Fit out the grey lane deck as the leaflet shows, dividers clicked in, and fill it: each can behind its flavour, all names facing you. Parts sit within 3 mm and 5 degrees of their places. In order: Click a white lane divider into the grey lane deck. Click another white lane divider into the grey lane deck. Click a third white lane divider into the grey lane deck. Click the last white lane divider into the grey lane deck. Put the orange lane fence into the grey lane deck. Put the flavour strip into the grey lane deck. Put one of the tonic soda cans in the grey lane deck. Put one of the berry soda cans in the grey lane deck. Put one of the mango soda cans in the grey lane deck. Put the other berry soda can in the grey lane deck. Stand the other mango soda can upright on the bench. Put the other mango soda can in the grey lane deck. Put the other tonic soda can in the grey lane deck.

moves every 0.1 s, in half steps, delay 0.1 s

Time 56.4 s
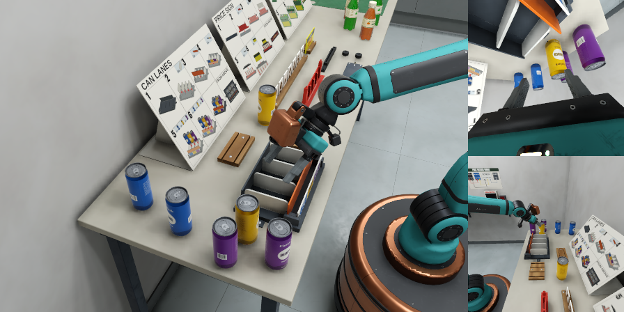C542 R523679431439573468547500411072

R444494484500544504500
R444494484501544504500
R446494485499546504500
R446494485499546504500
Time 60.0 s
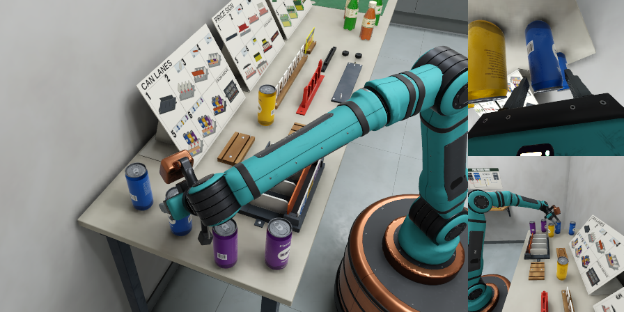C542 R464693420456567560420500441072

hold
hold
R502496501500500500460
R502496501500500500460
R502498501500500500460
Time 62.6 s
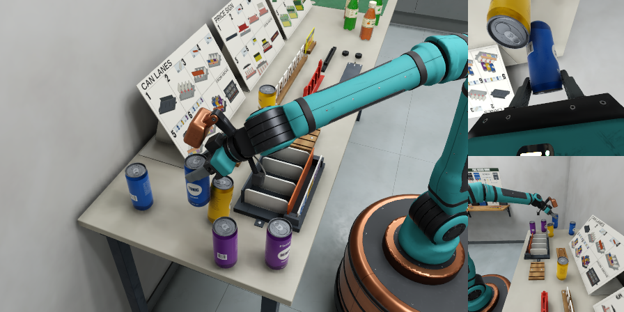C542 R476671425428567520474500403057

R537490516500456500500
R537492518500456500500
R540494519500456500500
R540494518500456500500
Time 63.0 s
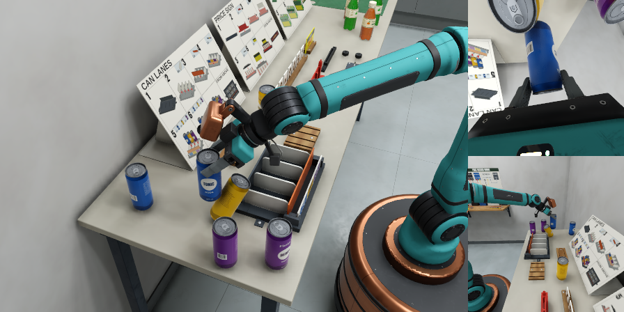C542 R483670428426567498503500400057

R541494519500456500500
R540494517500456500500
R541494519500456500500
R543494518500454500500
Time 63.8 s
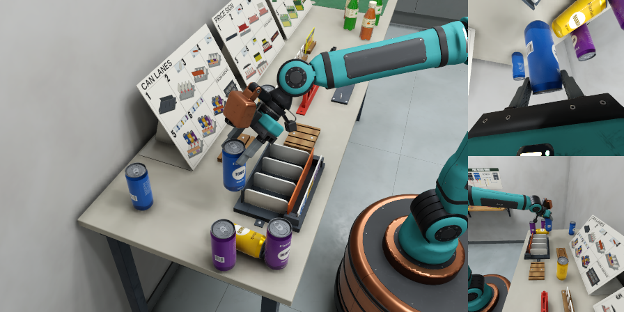C542 R498669435439567458557501418057

R549498522498456499500
R550498522498456499500
R551502523500456500500
R550504520500456500500
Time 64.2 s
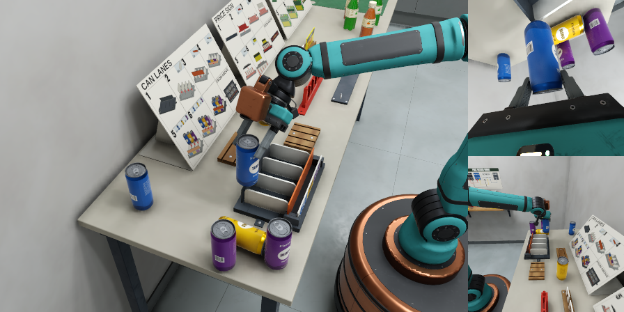C542 R507669439453567442578500437057

R544512519502460499500
R536516515501468497500
R524520510501478497500
R513520504499486498500
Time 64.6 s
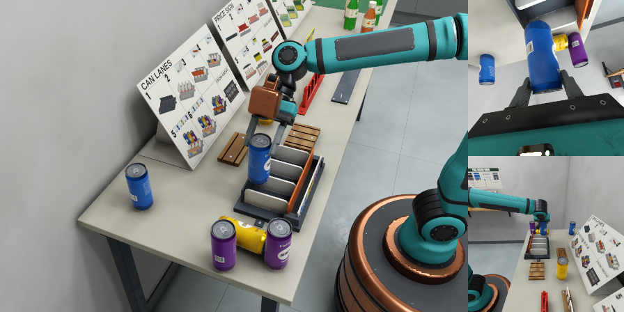C542 R515672442468567433590501457057

R507512501
R504504500
R503498501
hold
hold
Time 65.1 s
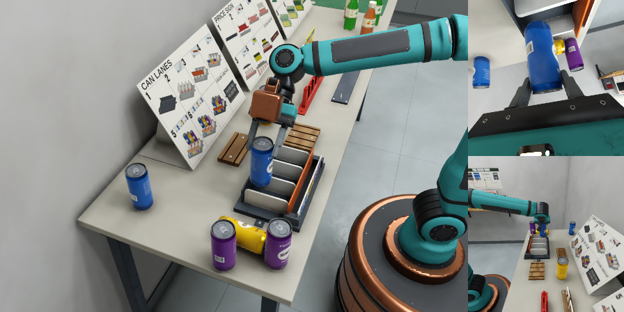C542 R516674443471567432592500461057

hold
hold
R502498499
hold
hold
R502496499
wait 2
R502514499
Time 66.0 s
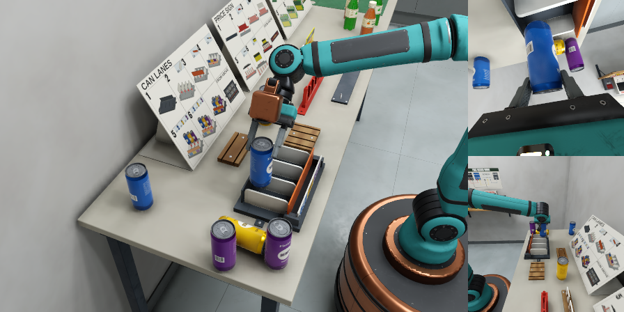C542 R516675442471567432592500461057

R502530499
R502546499
R503548501
R503544501
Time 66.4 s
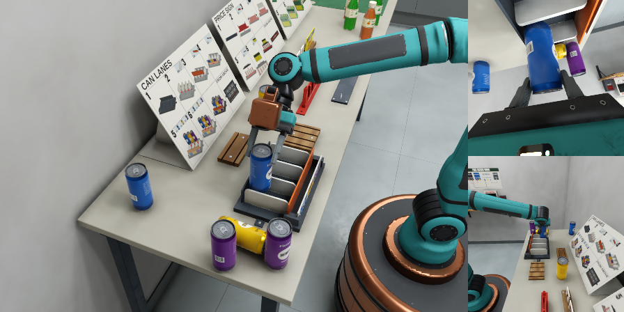C542 R516681442471567431592500461057

R503536501
R503526501
R503518501
hold
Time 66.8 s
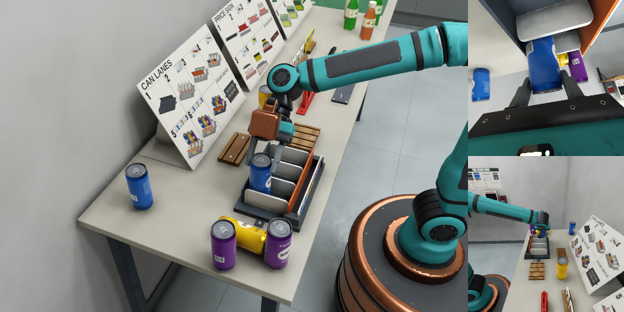C542 R516688442471567432592500461057

R502500499
hold
hold
R502496499
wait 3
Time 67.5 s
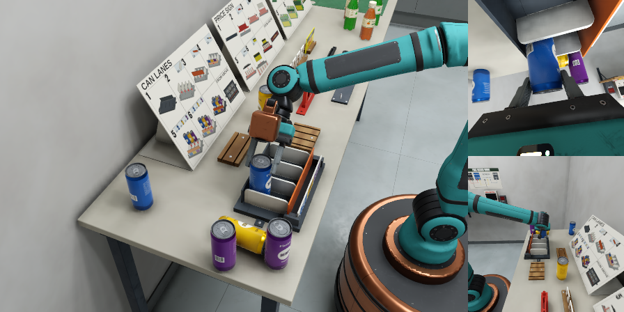C542 R516689442471567432592500461057

R503498501500500500510
R503498501500500500506
hold
hold
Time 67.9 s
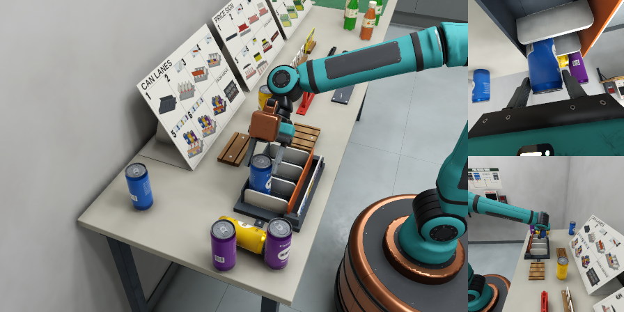C542 R516689442471567432592500461063

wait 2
R502470499
R499442494
R492418475500498500500
R479418450502494499500
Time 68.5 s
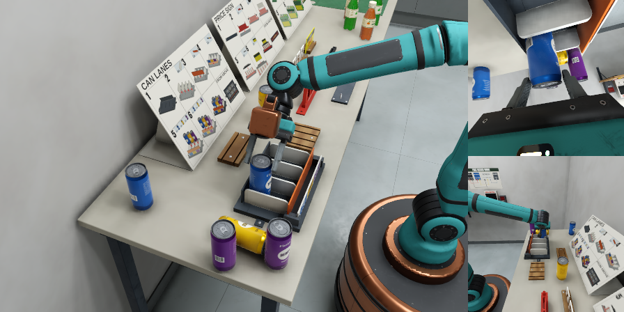C542 R515684442471567432592500461063

R464436420502492499500
R455460400502490499500
R449482387502490499500
R448492385504490499500
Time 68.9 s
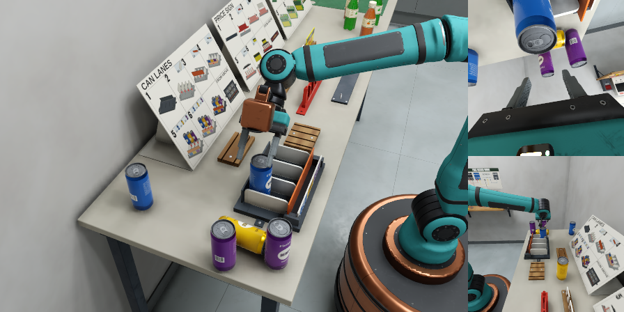C542 R510672429475568431594500465063

R449502386504490501500
R453512391503490501500
R461528410500490500500
R471540431500492500500
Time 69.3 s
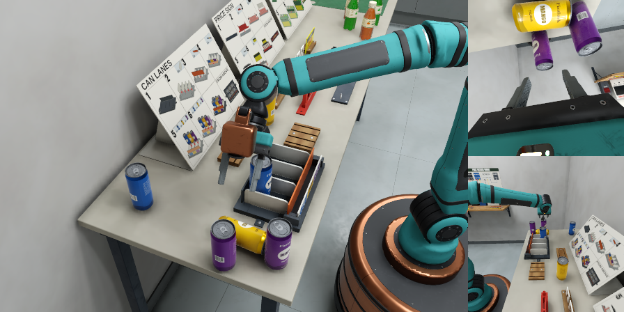C542 R500672408479571432596500471063

R483540463
R493532483500498500500
R501518498
R502508499
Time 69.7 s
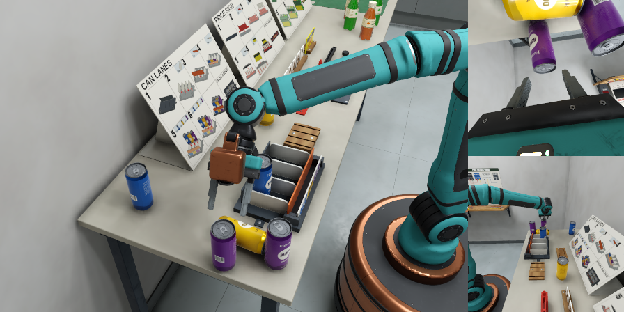C542 R495680398482571432597500475063

hold
hold
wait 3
R501496504
hold
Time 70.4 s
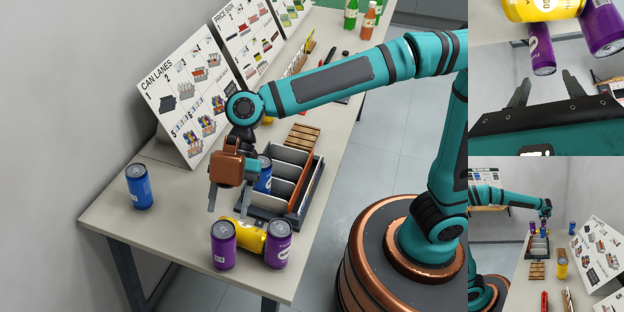C542 R495681398483571432597500475063

hold
hold
R499498496496498501509
R498498490492496502500
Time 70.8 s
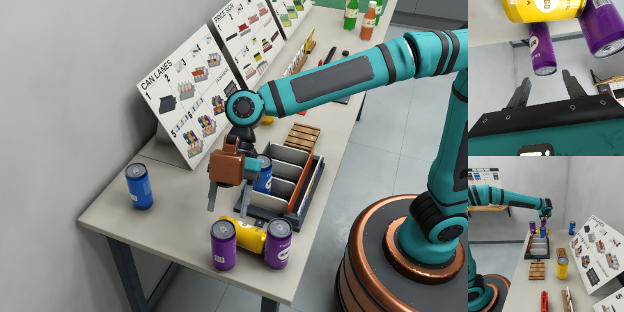C542 R495681399483571432597500475066

R498498490492496502500
R498498492492498502500
hold
hold
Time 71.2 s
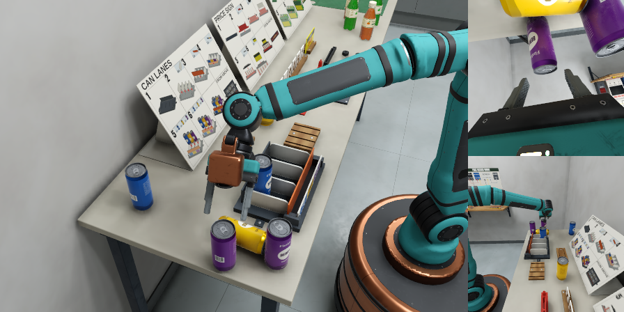C542 R494681397483567428597500477072

R502496500
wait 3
R501516494
R498536484
R497552478
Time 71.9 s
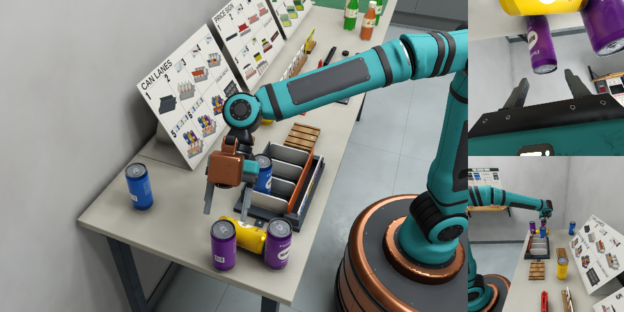C542 R494682396483567428597500477072

R497552478
R498542482
R499528486500498500500
R501512494
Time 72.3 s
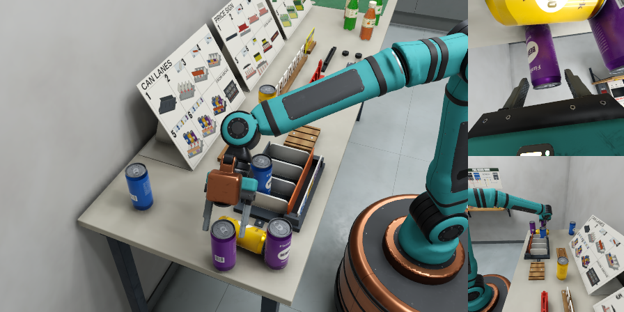C542 R493691392483567428597500477072

hold
hold
hold
hold
R500498502500500502460
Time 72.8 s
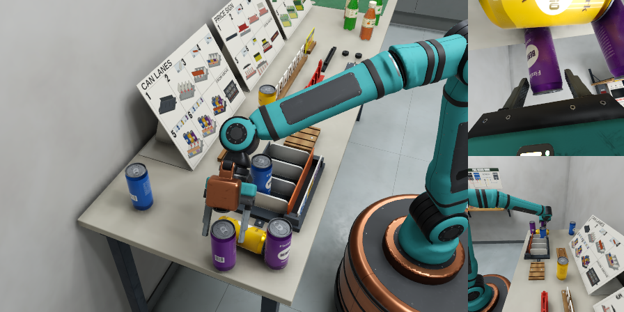C542 R493693391484567428598500478072

R500498502500500502460
R502498502500500500460
R502498500500500500490
R502498500500500500490
R502498502500500500490
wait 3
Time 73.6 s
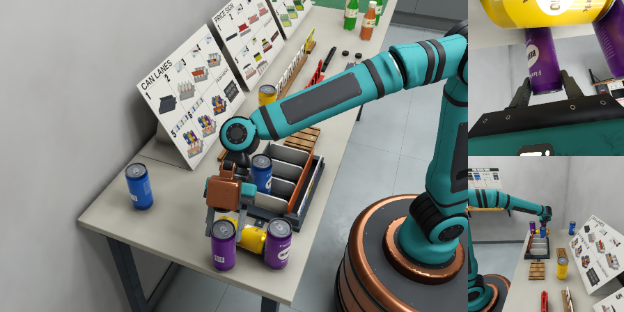C542 R493693391483567428598500478057

hold
R502472500
R502442502500502500500
R503404503500510500500
R504380507498518500500
R505374513498528500500
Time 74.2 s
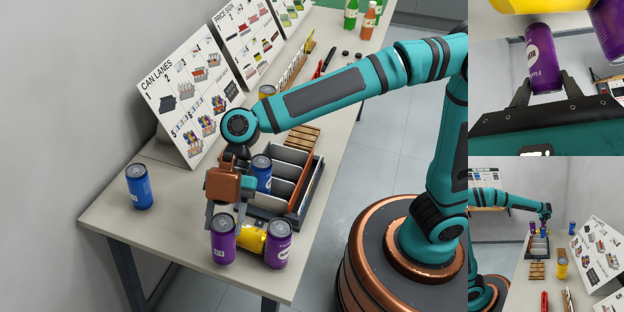C542 R493685391482567428597500476057

R509376523499538502500
R513392532499544503500
R515406537501544502500
R519420542500544500500
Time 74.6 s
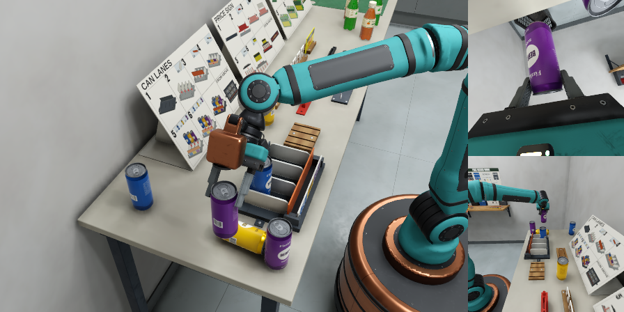C542 R494663395467567434589500455057

R518430545500544500500
R521440551498546501500
R523448554498546501500
R525454556499546501500
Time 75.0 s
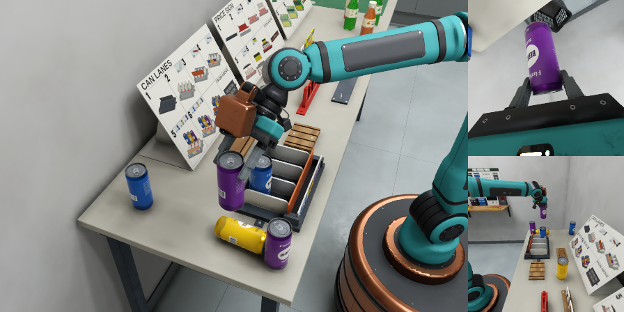C542 R497650403449567446573500431057

R527458560500546500500
R526464564502546501500
R528468567502544501500
R528474569500544500500
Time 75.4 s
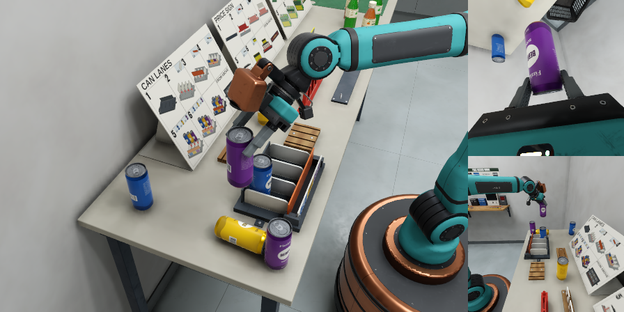C542 R502642414436567463549500413057

R531478570500546500500
R533482573500546500500
R535486576502546501500
R535490580502546500500
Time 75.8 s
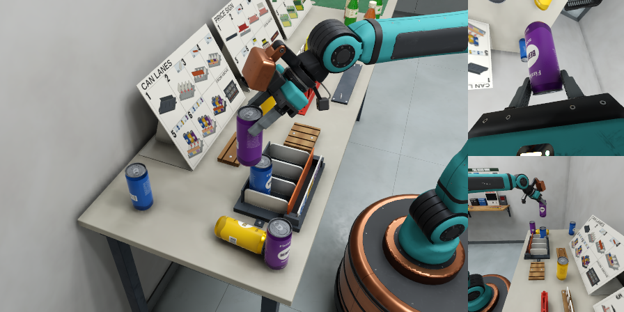C542 R507638427428567483522500402057

R534492580500546500500
R536496579500546500500
R536500576500544500500
R533506574502544500500
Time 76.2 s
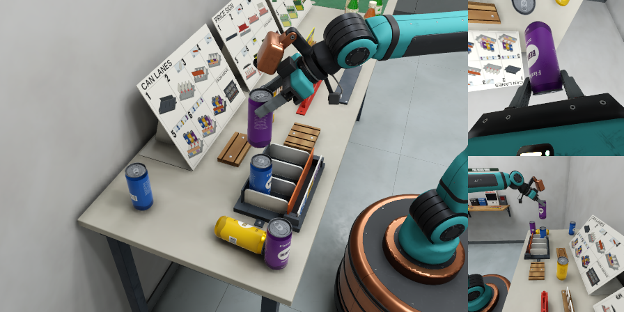C542 R513637442426567505493499400057

R532510570502546500500
R531516567502546500500
R529520564500546500500
R528526562500546500500
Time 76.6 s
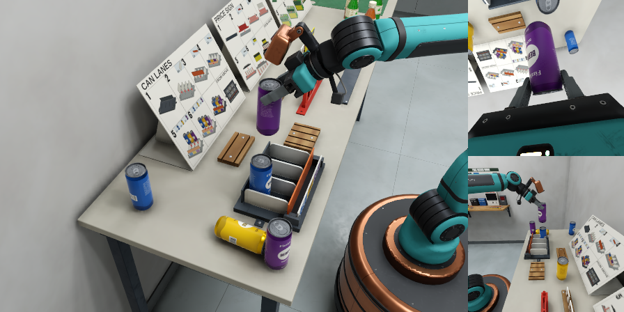C542 R519639455430567526464500407057

R527532558502546499500
R526542554502546499500
R526548550502546499500
R524560547502546499500
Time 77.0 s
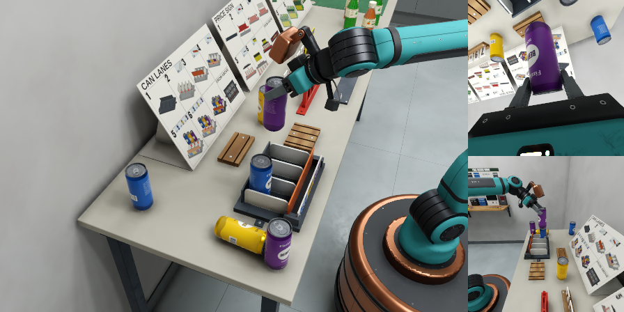C542 R524645466441567545439499421057

R522572542501544499500
R519586535501544499500
R517594527500540500500
R512590518501532498500
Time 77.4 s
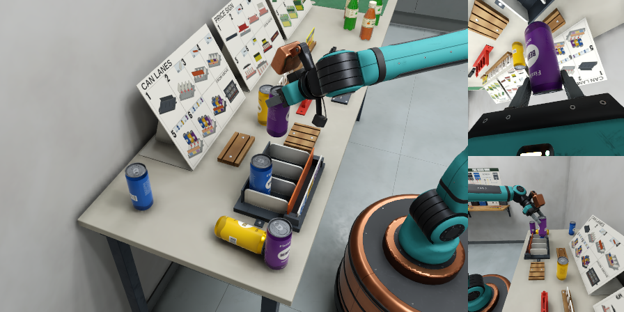C542 R527657475456567560419499442057

R508576510499524497500
R505554503499514497500
R504532500500508500500
R504514500
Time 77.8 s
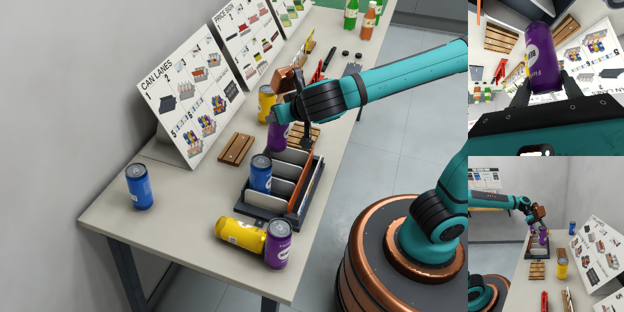C542 R529673477468567567410500456057

hold
hold
hold
R502514501
R502532501
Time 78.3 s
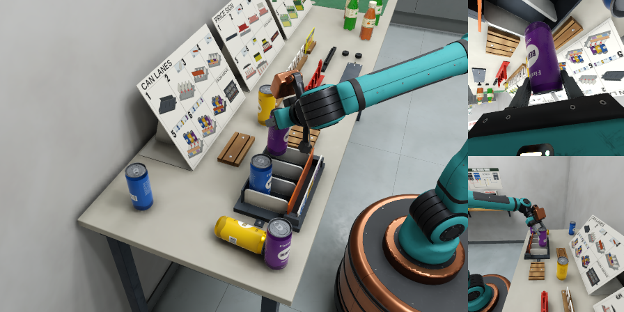C542 R529675477468567567409500458057

R502546501
R502548501
R502544501
R503536499
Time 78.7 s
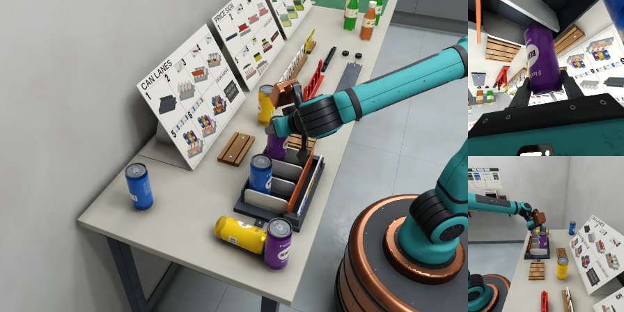C542 R529683477468567567409500458057

R503526499
R503518499
hold
hold
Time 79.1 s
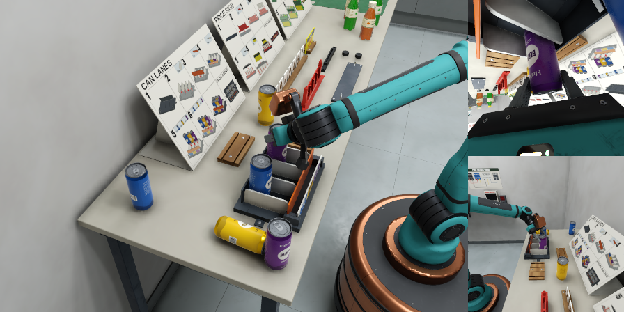C542 R529689477468567567409500458057

hold
R502500501500500500510
R502500501500500500506
hold
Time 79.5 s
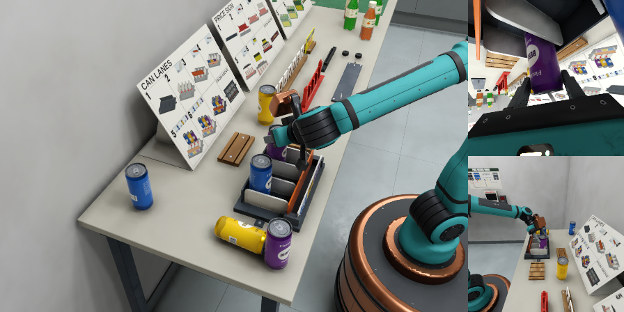C542 R529689477468567568409500458066

hold
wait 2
R502472501
R501444503
R502414514498502499500
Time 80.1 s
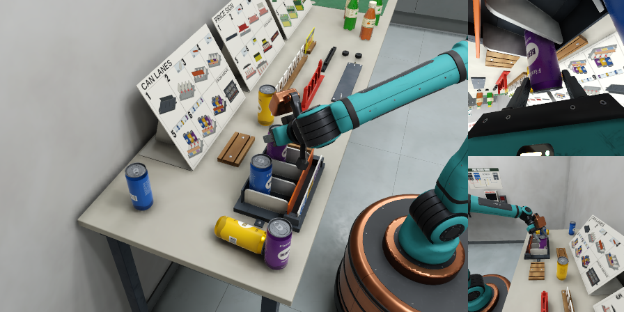C542 R529687477468567568409500458063

R500402533498506499500
R498414565498512499500
R495440594498516499500
R494468615498518499500
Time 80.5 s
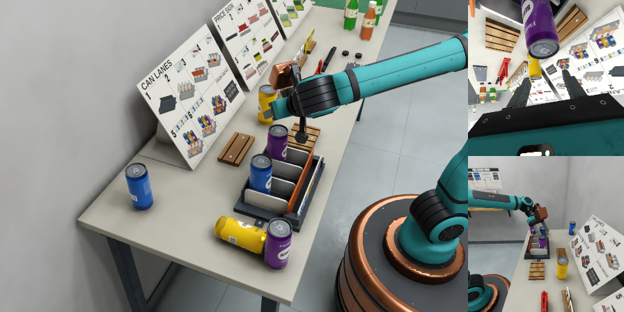C542 R528671485472568568407500462063

R495486623498518499500
R496498624498518499500
R496506623498516499500
R494518619500516500500
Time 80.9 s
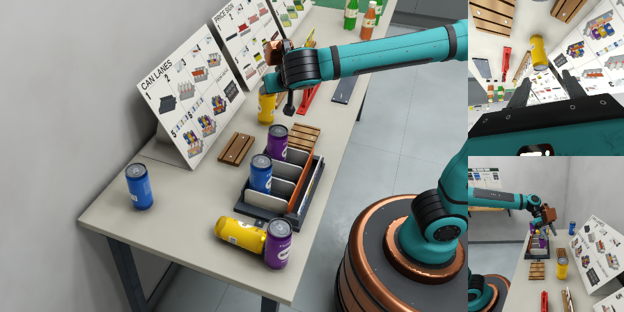C542 R527669508481570569404500473063

R495528611500516500500
R497540588500514500500
R499548563500510500500
R500544535500506500500
